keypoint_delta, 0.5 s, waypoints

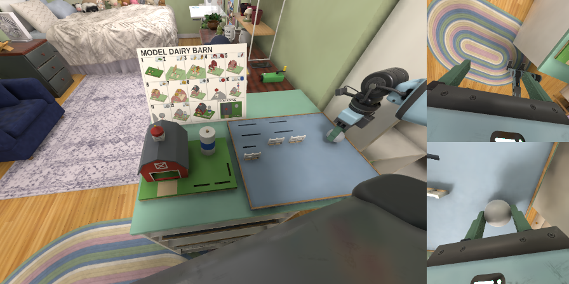R 461 424 392, 0 100 0, 87 0 50, 52. L -464 271 66, 0 100 0, 95 0 31, 110. Base. Head -18 50. Camera 477, 0 77 64, 100 0 0

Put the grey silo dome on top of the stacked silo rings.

R313453483522500489479500509 L500500500 B500500500
